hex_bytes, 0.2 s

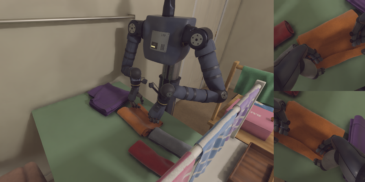R 41 592 780, 51 85 12, -67 48 -56, 19, tips 15 29 124, 21 63 125, 4 64 125, -12 63 122, -28 64 109. L 128 591 670, 21 85 49, 67 -48 56, 20, tips 15 -29 125, 21 -64 125, 4 -64 125, -13 -63 121, -28 -65 109. Base. Camera 1441, 1 53 85, 100 -3 0

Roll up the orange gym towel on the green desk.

7F77D580D800800800B4B8057F77FE80281F7FA8008197FD8008288007FF84280080582480A800800800B3D7FB8188068007DF7FE8007DC7FE8007D88008007D0801800800800
